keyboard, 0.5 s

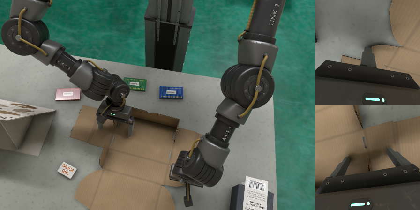R -136 926 330, -9 92 -37, -97 0 25, 110. L 136 923 136, 14 99 -4, -96 14 24, 0. Base. Camera 943, 3 90 43, 100 -3 0

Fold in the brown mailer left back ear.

L> d8 r20 s2 i1 j4
